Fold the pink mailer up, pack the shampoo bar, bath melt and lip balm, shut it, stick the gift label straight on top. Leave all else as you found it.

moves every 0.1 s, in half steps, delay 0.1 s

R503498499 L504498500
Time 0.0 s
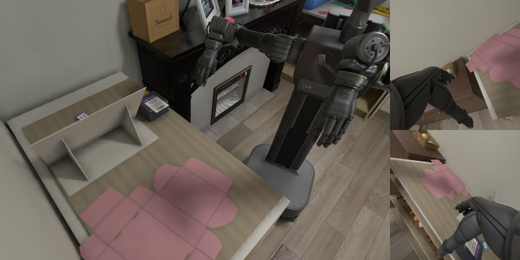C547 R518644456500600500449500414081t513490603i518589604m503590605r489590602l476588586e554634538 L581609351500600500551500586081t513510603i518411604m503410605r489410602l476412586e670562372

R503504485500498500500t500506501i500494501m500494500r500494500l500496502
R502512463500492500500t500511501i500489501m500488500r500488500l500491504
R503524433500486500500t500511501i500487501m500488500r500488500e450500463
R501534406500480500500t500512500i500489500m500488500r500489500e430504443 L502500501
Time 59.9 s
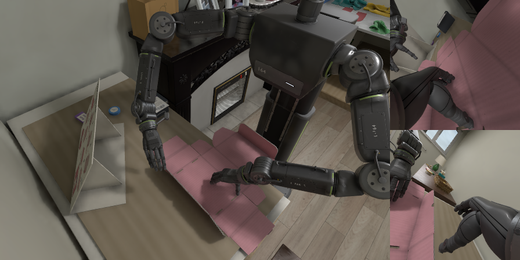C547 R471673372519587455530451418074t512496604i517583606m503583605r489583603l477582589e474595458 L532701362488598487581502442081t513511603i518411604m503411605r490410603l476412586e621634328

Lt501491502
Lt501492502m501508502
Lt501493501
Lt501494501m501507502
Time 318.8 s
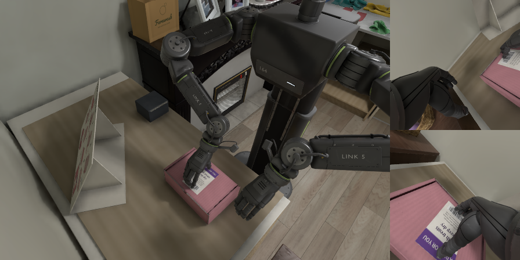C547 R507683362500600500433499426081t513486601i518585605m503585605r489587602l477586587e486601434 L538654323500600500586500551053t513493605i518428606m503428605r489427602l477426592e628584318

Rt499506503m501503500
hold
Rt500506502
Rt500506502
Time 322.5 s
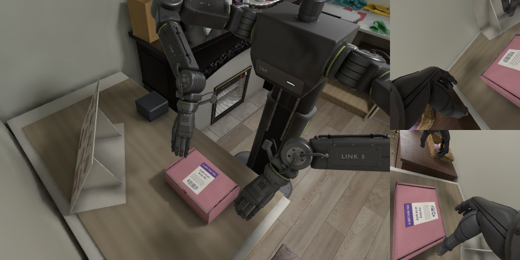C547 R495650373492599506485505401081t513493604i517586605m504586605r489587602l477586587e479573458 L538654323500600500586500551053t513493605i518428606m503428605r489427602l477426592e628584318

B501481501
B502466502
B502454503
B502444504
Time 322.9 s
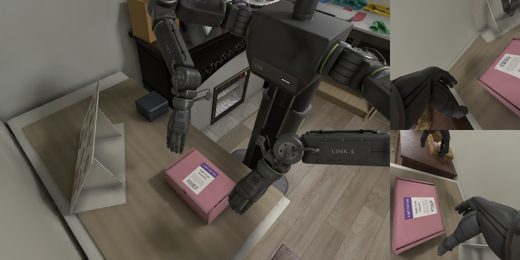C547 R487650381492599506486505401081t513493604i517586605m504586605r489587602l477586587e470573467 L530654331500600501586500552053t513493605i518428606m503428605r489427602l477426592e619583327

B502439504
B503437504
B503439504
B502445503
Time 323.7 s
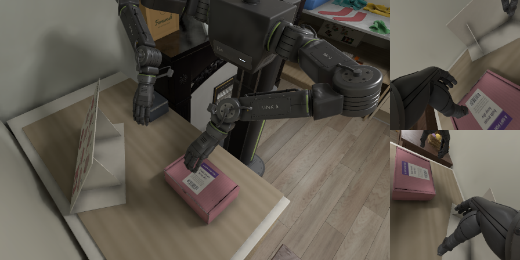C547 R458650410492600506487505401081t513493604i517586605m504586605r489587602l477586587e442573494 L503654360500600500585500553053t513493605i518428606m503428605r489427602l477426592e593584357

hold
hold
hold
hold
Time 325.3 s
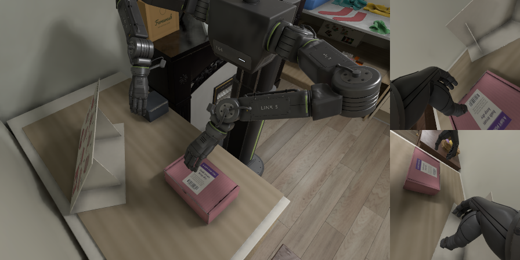C547 R453645418484598509511510401055t513505605i517572605m504572605r489571602l477577591e441571504 L503654360500600500585500553043t513489605i518433606m503434605r489433603l477431592e593584357

R457458563513448513500t500509500i500496500m500498500r500496500l500492501 Lt500496500
R458458561513448513500t500501500m500499500r500498500l500500499 Lt501486498i500507499m500504499
R459462559513448513500t500502500i500498500m500497500r500496500l500498499 Lt500498500i500502500m500501500
R460464555513448513500t500510498i500493499m500495499l500497500 Lt500502500i500499500m500499500
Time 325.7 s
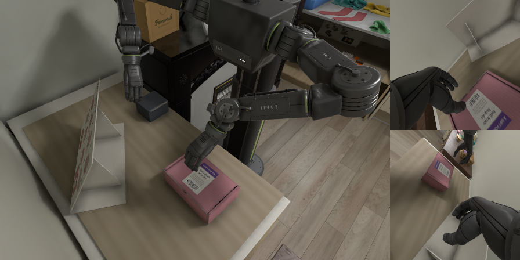C547 R446638427474596509536518409043t513512605i517567605m504568605r489566602l477571592e440571514 L503654359500600500585500553029t513479604i517439605m503438605r489435603l477434592e593584357

R461470549516448513500t500501500i500498500m500498500r500498500l500498500 Li500497500
R465474544517448511500t500506499i500496499m500498499l500498500e501502517 L499494502m500499500
R469480537517448511500t500497500i500502500m499500500e501500506 L487474508496502502500
R470484531518448509500t500498500i500501500 L470446517492502505500
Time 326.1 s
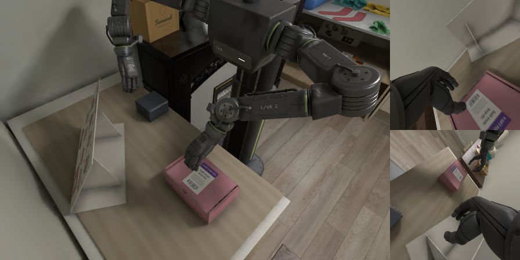C547 R439634434465593508560529426034t513517604i517563605m503564605r489564602l477567592e440572519 L502652360499600500585501553037t513485605i518436605m503436605r489435603l477434592e593583357

R472490525520448510500m500500501 L448416528487504506500
R473494520520448510500 L428398537481506507500
R476500515520450510500 L406402549475508510500e410446511
R478502512521450509500e499490464 L389420557471510512500e384452518
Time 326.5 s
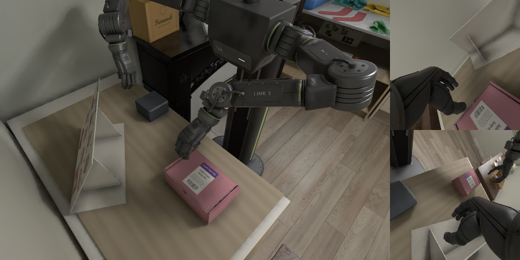C547 R435633437458591507576539448037t513515604i517564605m503564606r489564602l477566592e440572517 L491638365496599490586509550037t513485605i518436605m503436605r489435603l477434592e585577358

R478504508521450509500e502488461 L375444564467510514500e366464523
R478504508521450509500e501488458 L366464568466512516500e353482531
R478506508521450509500 L361478572463512517500e351496539
R480506509521450509500 L358486572462512518500e348506552
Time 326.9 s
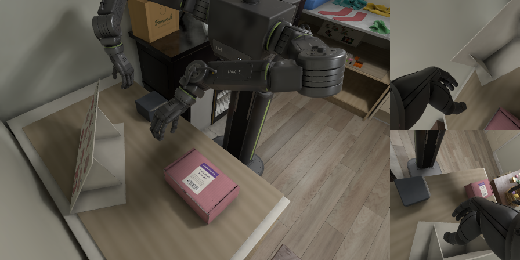C547 R431634438453588505585547474037t513515604i517564605m503564606r489564602l477566592e440570512 L470632374488595472588524542037t513485605i518436605m503436605r489435603l477434592e564572362

R480504509521450509500e503492462 L358490572462512518500e353512562
R478502508520450510500e508482462 L358492572464512519500e358516572
R473494509516448508500e510474466 L360488574464514519500e367520581
R466486512510448507500e509480479 L361486572464514519500e374524588
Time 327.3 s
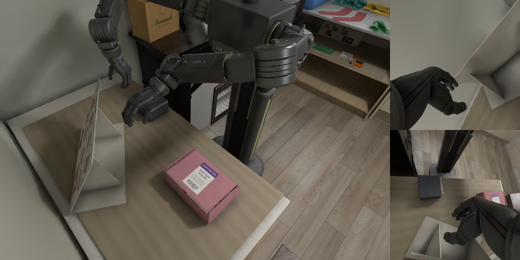C547 R427635439449586501586551499037t513515604i517564605m503564606r489564602l477566592e441568507 L451631383479588458587536532037t513485605i518436605m503436605r489435603l477434592e542574372

R452468515497454501500e505486508 L361484567463512517500e386530595
R441458517484462495500e504488524 L366486563466512516500
R437480512481474492500e499502521 L388506544475510513500e420562577
R442508505 L419528526485506509500e445582548
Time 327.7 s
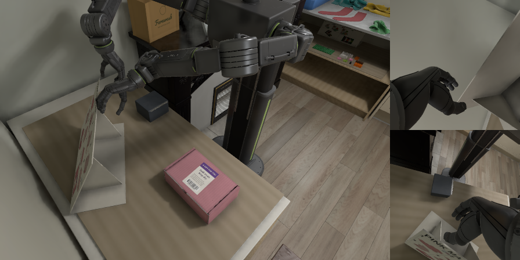C547 R419630441452586486585550516037t513515604i517564605m503564606r489564602l477566592e442566509 L429629392470578445586547519037t513485605i518436605m503436605r489435603l477434592e526578386

R461522501492494497500 L455534507
R482518495 L481526497
hold
hold
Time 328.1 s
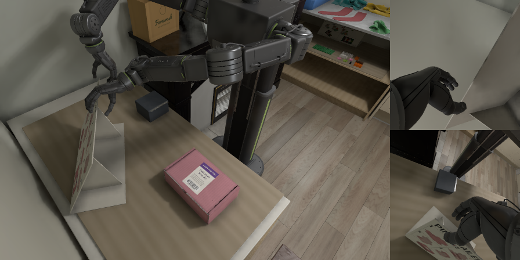C547 R414633440453587482585549517037t513515604i517564605m503564606r489564602l477566592e441568509 L423633393468575443585550517037t513485605i518436605m503436605r489435603l477434592e522587389

hold
hold
hold
R503498499
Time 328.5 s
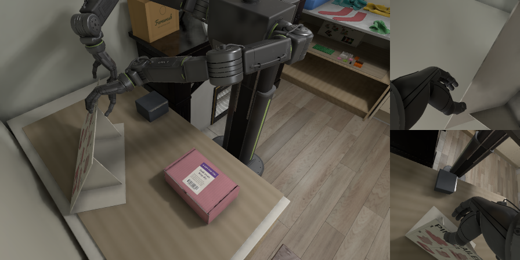C547 R414633441453586482585550516037t513515604i517564605m503564606r489564602l477566592e441568509 L423633393467575443585550517037t513485605i518436605m503436605r489435603l477434592e522587389

R504498498 L505498496
R507496497 L505498496
hold
hold
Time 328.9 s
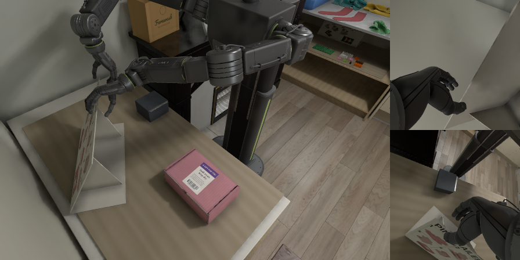C547 R414633440453586482585550516037t513515604i517564605m503564606r489564602l477566592e441568509 L423633393467575443585550517037t513485605i518436605m503436605r489435603l477434592e522587389

hold
hold
R492516497t500504500i500496500m500495499r500496500l500495500 L494516498t500495500i500504500m500504500r500505500l500503500e494528506
R483536496t500505500m500494499 L483534496m500505500l500504500e488552511
R474550495i500496500r500495500l500494500 L476550494t500495500i500504500m500505500r500506500e485572519
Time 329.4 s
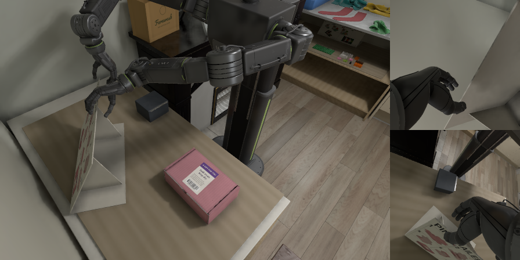C547 R413635440453586482585550516031t513517604i517561605m504560605r489562602l477563592e441569508 L422635393467575443585550517031t513482605i517438605m503439605r489438603l476436592e522590389

R471552493t500504500i500496500m500496500r500496500l500496500 L474552493t500495500i500504500m500505500r500505500l500504500e486572522
R479538496t500503500i500496500r500496500l500497500 L482540495i500504500l500504500e491554518
Rt500499500i501500500m500501500 Lt500497499i500501500m500501500e495534511
Rt500507499i500497500m500498500 Lt501489497i500505499m500503499
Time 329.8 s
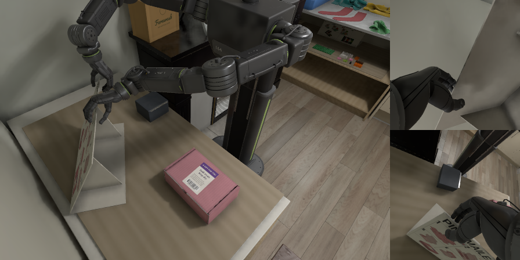C547 R409642439453587482585549516024t513521604i518557605m504557605r489557602l477559592e440573505 L418642391468575443585550517022t513478604i517442605m503443605r489443603l476441592e520598392

R504500500501500503500t500501500i500499500r500499500l500498500 Lt500497500i500504500m500503500r500503500l500504500
Rt500503500i500496500m500496500r500496500l500495500 Lm500504500r500506500l500506500
Rt500502500i500496500m500496500 Lt499501502i500503501m500504501l501506500
Rt500503500i500496500m500496500r500496500l500495500 Lt499498500i500504500m500504500r500506500l501506500
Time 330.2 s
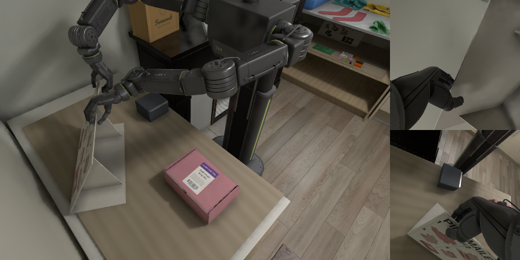C547 R409642439452586482585550516018t513524604i518554605m504554605r489554602l476555592e440573505 L418642392467575443585550517015t513474604i517446605m503447605r489448603l476446592e520599392

Rt500503500i500496500m500496500r500496500l500495500 Lt500496500i500505500m500505500r500506500l500506500
Rt500503500i500496500m500496500r500496500l500495500 Lt500495500i500505500m500505500r500506500l500506500
Rt500503500i500496500m500496500r500496500l501495500 Lt500496500i500505500m500505500r500506499l500506500
Rt499503500i500495500m500495500r500496500l501495500 Lt500496500i500505500m500503500r500501499
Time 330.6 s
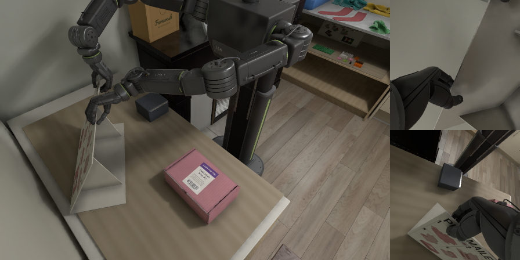C547 R409642439452586482585550516009t513527604i518550605m504549605r489549602l476549592e440573505 L418642392467575443585550517005t513469605i517452606m503452606r489453603l477453592e520599392

Rt499503500i500495500m500495500r500496500l500495500 Lt500495500i500506500m500499500
Rt500503500i500495500m500495500r500496500 Lt500495500i500501500
Rt500503500i500495500m500496500r500495500l500498500 Lt500496499i500504498m500502499r501501500l500503499
Rt501500500i500497500m499500500r500495500l500498500 Lt501488495i499510496m500506498r501503499
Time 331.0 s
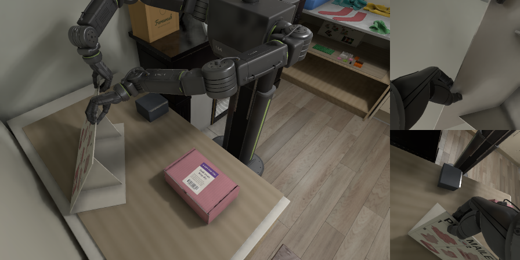C547 R409642439452586482585550516002t513530604i518544606m504544605r489544602l476544592e440573505 L418642392467575443585550517001t513466605i518454607m503452606r489453602l477456592e520599392

Rt501509497i499495498m500498499r500495500l500497500 Lt503479489i499515493m500509497r501504498
Rt502519492i499491495m500496497r501497499 Lt503475487i499515493m501507497r500504498l500501500
Rt503526488i499489494m501494497r501496498 Lt503475487i499514493m501506497r500502499
Rt503524489r501495498l501498499 Li499513493
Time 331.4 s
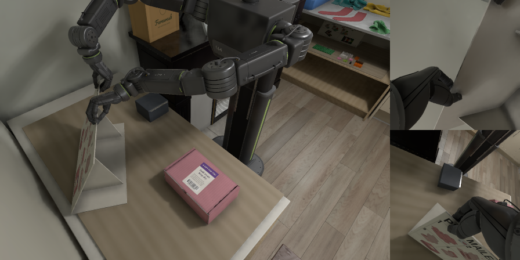C547 R409642439452586482585550517000t513532604i517542605m503543605r489543603l476543592e440573505 L418642392467575443585550517000t512466604i515456606m504455605r489455601l476458591e520599392

Rt503524489i499489495m501494497r501495498l502497499 Lt504475487
Li502514493
hold
hold
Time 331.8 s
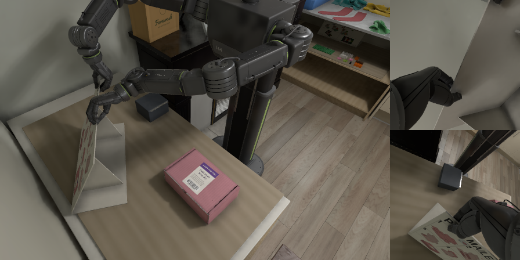C547 R409642439452586482585550517000t513532604i514542604m504543605r490542603l476542592e440573505 L418642392467575443585550517000t513465604i516455606m504455605r489454602l477459592e521599392

hold
hold
L504496500
L503496502
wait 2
R515498503498506499500 L509494501500506500500
R528496504498510499500 L513494501500510500500e512506482
R546496503498518499500 L519494500500518500500e524512466
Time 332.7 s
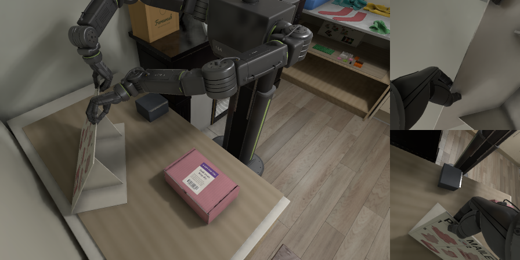C547 R410642439452586482585550516000t513532604i514542604m504542605r490542603l476542592e440572506 L418642392467575443585550516000t512465604i515455605m504455605r489454602l477459592e521599391

R560496503500524500500 L522494500499524502500e532512459
R568496501500530500500 L523494498499528502500
R571498501500532500500 L520496499500530500500
R568498498500534500500t502524489i502489495r501495497l500498499 L517496499500532500500
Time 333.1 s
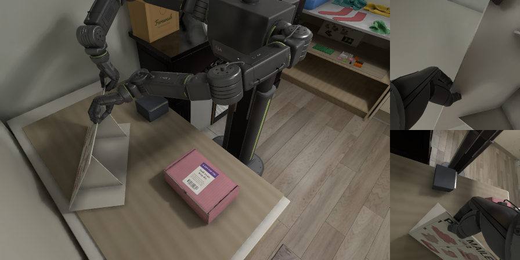C547 R419642440450586489586551504000t513532604i514542604m504542604r490542603l476542592e441570508 L421642392459575448587550503000t512465604i515455605m504455605r489454602l477459592e526600384

R566498497498534499500 L514498500500532500500
R563498495498532499500e499502502 L513498499500532500500
R562498492498532499500 L511498498502532501500
R559498490499532497500e497510498 L510496499502532501500
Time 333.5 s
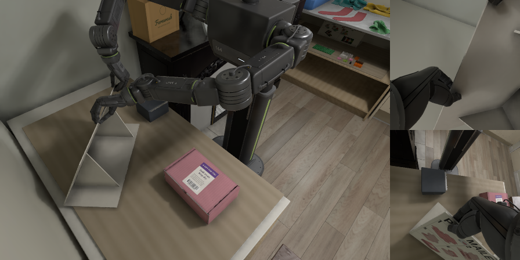C547 R427642439449586497586551491000t513532604i515542604m504542604r490542602l476541592e441569509 L422642392452575454586550490000t512465604i515455605m504455605r489454602l477459592e531599379

R557498489500532500500e497510493 L507496500502532501500
R554498487500534500500 L504496500500532500500
R552498486500534500500 L502496501500532500500
R546498484498532499500 L499496502500532500500
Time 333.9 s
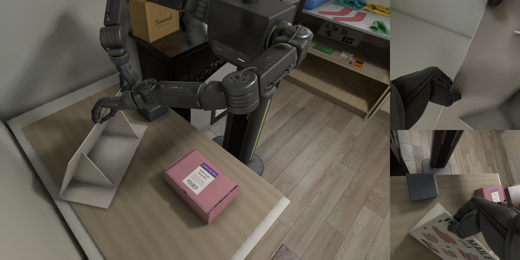C547 R435642438449586506583551477000t513532604i515542604m504542604r490542602l476541592e441569508 L422642392445575464583550476000t512465604i515455605m504455605r489454602l477459592e534599376

R544498483498532499500 L499496502502532501500
R540498483498532499500 L496496502502530501500
R538498482498532499500 L493496503502530501500
R535498480498532499500 L491498503500530500500
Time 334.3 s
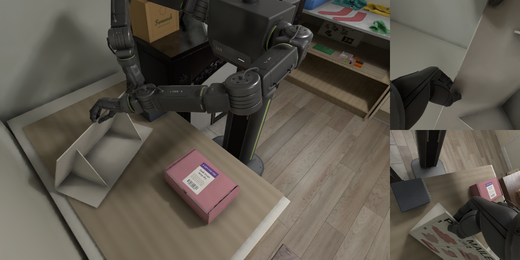C547 R442642435451586515577550462000t513532604i515542604m504542604r490542602l476541592e441568505 L421642393439575475577550461000t512465604i515455605m504455605r489454602l477459592e535599375

R532498480500532500500 L488498507500532500500
R529500478500534500500 L486496507500532500500t504477488
R526500479499534502500i501490496m499495498l502498499e509486468 L485496509500532500500
R521500478497534501500 L482496510500532500500
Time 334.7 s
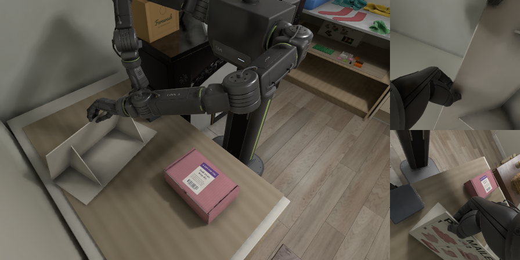C547 R446642433454586522571550451000t513532604i515542604m504542604r490542602l476541592e442566501 L418642394436575484571550449000t512465604i515455605m504455605r489454602l477459592e532598377

R519498479497532501500e505498474 L481498511500530500500
R515500481498528499500t501524488i501491495m501497498e500508481 L484498511500526500500
R511502486500522500500t501519492i500493497m501498499r500496498l501498499e497516486 L486498510500520500500t503482492i501513494m500505497
Rt500506498i500498499m500499500r500499499l500499500 L491498506t501494498i501504499m500502499r500501500
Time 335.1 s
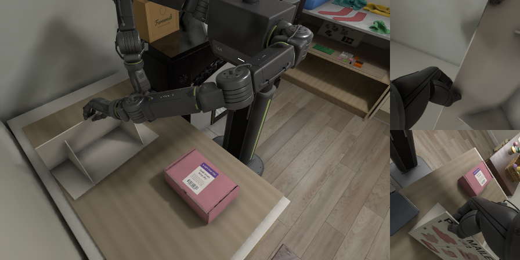C547 R449642430458586529562550440000t513532604i518542605m503543605r490542602l476542592e443566498 L415642396434575494562550439000t512465604i515455605m504455605r489454602l477459592e528599382

R505500496t500499500i499500500m499500500r500501500l500501500 L498498503500506500500t500501500i500499500m500499500r500499500
Rt500499500i500501500m499501500r500501500l500501500 Li500498500m500498500r500498500l500498500
Rt500499500i500502500m500502500r500502500l500501500 Lt500501499i500498500m500498500r500497500l500497500
Rt500499500i500503500m500503500r500503500l500503500 Lt500501499i500497500m500497500r500497500l500496500
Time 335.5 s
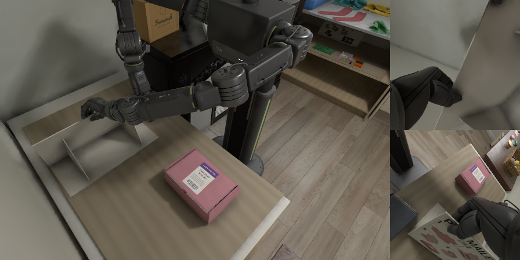C547 R449642429459586531559550437002t512529604i517543605m502543605r489543602l476543592e443567497 L414642396434575497559549437002t512468604i514454605m504453605r489453602l477458591e527599383

Rt500495500i499508500m500508500r501507500l500508500 Lt500505499i500494500m500494500r500494500l500493500
Rt501490500i499512501m500510500r501510500l500515500 Lt500511500i501490500m500491500r500492500l500486500
Ri500510500m501510500r500508500l500510500 Lt500509501i502492500l500488500
Rt500497500r500507500l500506500
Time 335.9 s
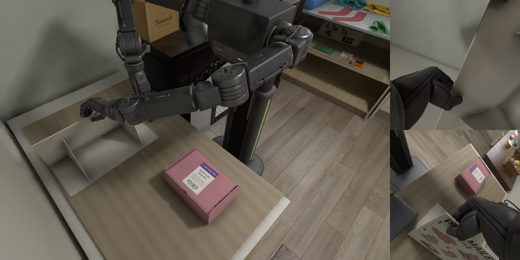C547 R449642429459586531559550437017t513523604i516552605m502552605r490551602l476553592e443567497 L414642396434575497559549437016t512475604i515446605m504446605r489446602l476447592e527599383

Rt500501500i501503500l501504500 Li502498500r500498500l500496500
Rr500503500
R503496499t500499500i501503500m500503500r500504500l500505500 L504496500t500502500i501498500m500498500r500497500l500497500
R509484494t500494500i500507500m500507500r500507500l500507500 L509484494t500506500i500494500m500493500r500493500l500493500
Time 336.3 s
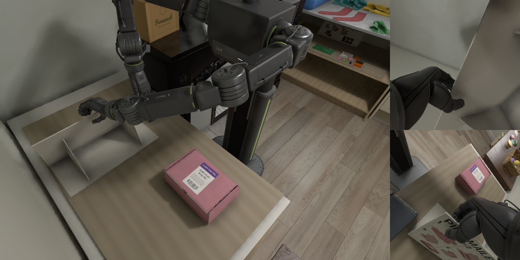C547 R449642429459586531559550437022t513522604i517557605m503556605r490557602l477559592e443567497 L414642396434575497559549437023t512479605i517443605m504443605r489443602l476441592e527599383

R515468488i500506500 L515468488i500494500
R522452481 L522452481
R526444479 L526444479
R524444477 L527442477
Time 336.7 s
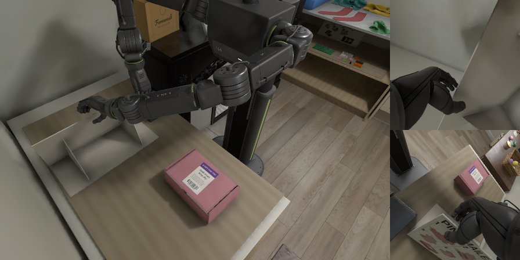C547 R451638427459586530559550437034t513516604i517563605m503563605r490563602l477565592e444565496 L415638394434575497559549437035t512484605i517437605m504437605r489437602l476435592e529595380

R522450481 L524450482
R516466486 L516466486
hold
hold
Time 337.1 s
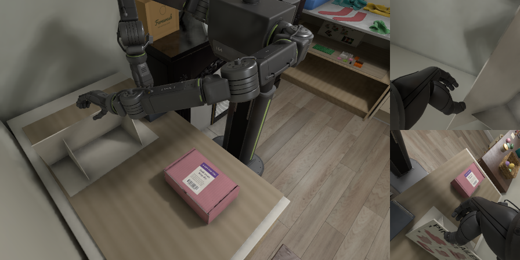C547 R454631424459586531559550437035t513516604i517563605m503563605r490563602l477565592e445562494 L418631391434575497559549437035t512484605i517437605m504436605r489436602l476435592e532590378

L504496500
R502498501
hold
hold
hold
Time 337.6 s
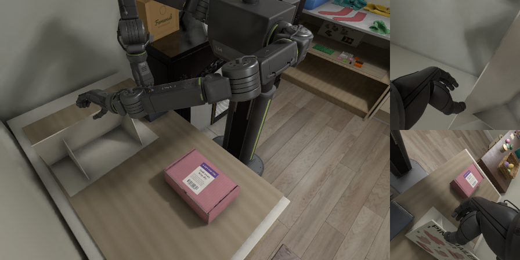C547 R454630424459586531559550437035t513516604i517563605m503563605r490563602l477565592e445562494 L418630391434575497559549437035t512484605i517437605m504436605r489436602l476435592e532589377

hold
R501500503
hold
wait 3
R513480501500502500500 L516478498
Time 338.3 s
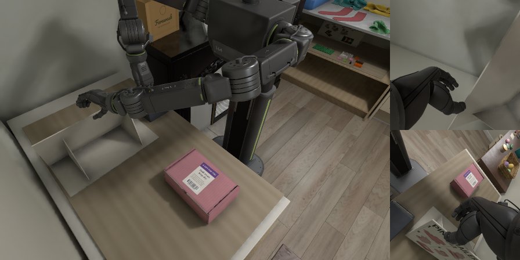C547 R454631424459586531559550437035t513516604i517563605m503563605r490563602l477565592e445562494 L418630391434575497559549437035t512484605i517437605m504436605r489436602l476435592e532590377

R524464504500504500500t500497500i500503500m500503500r500503500l500503500e510478499 L530460493501502503500t501503500i500498500m500498500r500498500l501498500
R542458513500516500500t500492500i500509500m500508500r500509500l500509500e515466507 L560446489505504508500t501508500i500492500m500492500r500492500l501492500
R557464523500528500500t500487500i500513500m500513500r500513500l500512499 L588446485507506512500t500513500i500487500m500487500r500487500l500488499
R564476530500540500500 L611452483511510516500t500511500
